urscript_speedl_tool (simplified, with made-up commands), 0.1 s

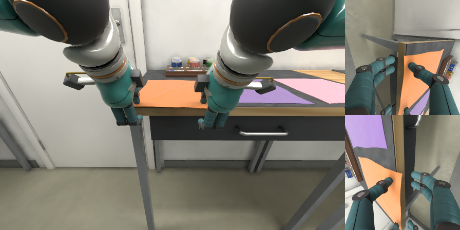R 81 151 301, -3 75 66, 1 66 -75, 39, tips 0 -30 145, 12 26 147, -12 26 147. L -92 145 305, 1 76 65, -1 -65 76, 28, tips 0 21 144, 12 -24 147, -12 -25 147. Base. Head 0 29. Camera 945, 0 48 88, 100 0 0

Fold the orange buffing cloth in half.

right: speedl(in_tool([0.000, 0.000, 0.000, 0.00, 0.00, 0.00]), a=5)
right: rq_move(208)
right: set_thumb([0.000, 0.000, 0.000])
right: set_index([0.000, 0.000, 0.000])
right: set_middle([0.000, 0.000, 0.000])
left: speedl(in_tool([0.000, 0.022, 0.023, 0.00, 0.00, 0.00]), a=5)
left: rq_move(208)
left: set_thumb([0.000, 0.000, 0.000])
left: set_index([0.000, 0.000, 0.000])
left: set_middle([0.000, 0.000, 0.000])
set_base([0.000, 0.000, 0.00])
set_head([0.00, 0.00])
